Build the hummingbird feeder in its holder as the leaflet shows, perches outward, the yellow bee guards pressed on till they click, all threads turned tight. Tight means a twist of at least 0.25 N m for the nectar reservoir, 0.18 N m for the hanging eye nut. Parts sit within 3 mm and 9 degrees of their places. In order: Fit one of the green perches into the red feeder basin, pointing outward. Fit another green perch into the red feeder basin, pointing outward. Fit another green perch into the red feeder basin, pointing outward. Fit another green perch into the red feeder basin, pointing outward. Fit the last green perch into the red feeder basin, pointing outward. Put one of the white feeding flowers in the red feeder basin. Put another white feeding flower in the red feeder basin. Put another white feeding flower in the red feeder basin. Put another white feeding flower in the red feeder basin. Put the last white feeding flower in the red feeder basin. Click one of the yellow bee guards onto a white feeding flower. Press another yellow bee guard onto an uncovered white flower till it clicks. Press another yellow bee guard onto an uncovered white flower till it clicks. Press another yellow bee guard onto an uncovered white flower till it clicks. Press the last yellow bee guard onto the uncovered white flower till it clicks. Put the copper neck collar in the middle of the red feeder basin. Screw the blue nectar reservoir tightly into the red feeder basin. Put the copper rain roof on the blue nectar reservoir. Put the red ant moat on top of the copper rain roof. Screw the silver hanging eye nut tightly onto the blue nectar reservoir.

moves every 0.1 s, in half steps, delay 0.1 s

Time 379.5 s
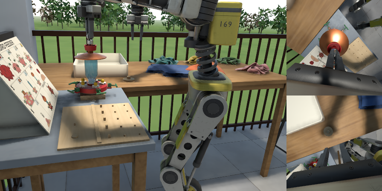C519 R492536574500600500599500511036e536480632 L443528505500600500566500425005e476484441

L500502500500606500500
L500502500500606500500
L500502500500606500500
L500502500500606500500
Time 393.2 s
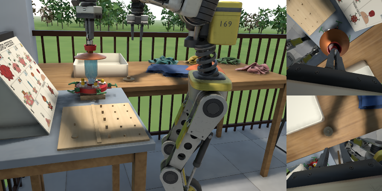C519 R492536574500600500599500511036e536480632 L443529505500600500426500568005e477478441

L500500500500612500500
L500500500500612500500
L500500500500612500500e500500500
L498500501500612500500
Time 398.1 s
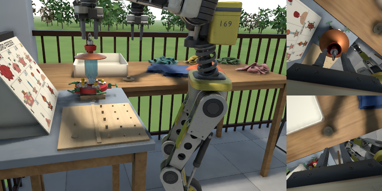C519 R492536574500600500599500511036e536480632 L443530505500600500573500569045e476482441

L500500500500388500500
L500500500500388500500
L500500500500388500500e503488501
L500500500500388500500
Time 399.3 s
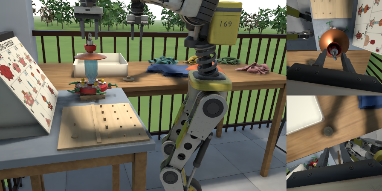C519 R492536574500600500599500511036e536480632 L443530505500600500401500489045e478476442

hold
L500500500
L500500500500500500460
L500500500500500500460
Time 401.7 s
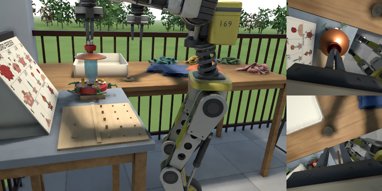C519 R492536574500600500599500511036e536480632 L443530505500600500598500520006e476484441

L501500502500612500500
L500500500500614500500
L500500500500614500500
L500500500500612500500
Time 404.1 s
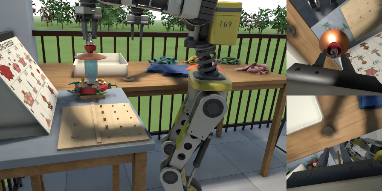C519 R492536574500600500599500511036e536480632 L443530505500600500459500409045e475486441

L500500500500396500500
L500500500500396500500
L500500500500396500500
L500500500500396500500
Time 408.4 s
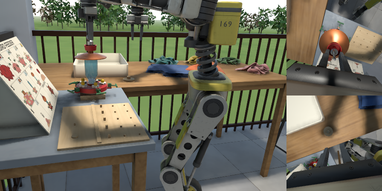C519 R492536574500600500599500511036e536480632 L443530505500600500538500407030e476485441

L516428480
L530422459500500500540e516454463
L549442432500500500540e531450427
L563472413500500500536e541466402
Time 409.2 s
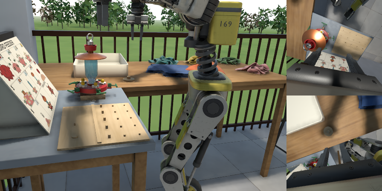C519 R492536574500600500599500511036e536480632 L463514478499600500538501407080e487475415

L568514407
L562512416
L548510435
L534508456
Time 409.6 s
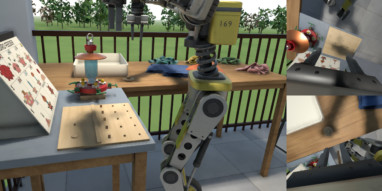C519 R492536574500600500599500511036e536480632 L477517459499600500538501407080e502480396

L518504476
hold
hold
hold
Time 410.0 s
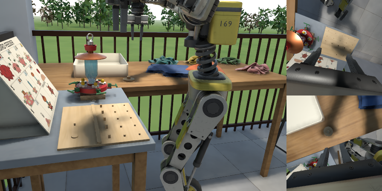C519 R492536574500600500599500511036e536480632 L480517455499600500538500407080e508482391

hold
hold
hold
hold
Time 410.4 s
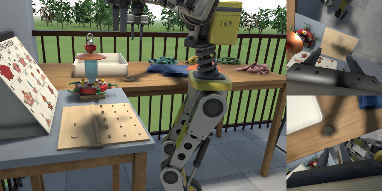C519 R492536574500600500599500511036e536480632 L480517455500600500538500407080e508482391

hold
hold
hold
hold
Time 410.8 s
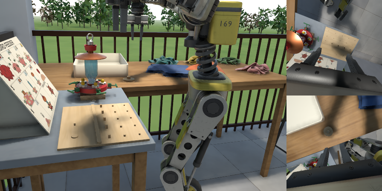C519 R492536574500600500599500511036e536480632 L480517455500600500538500407080e508482391

done
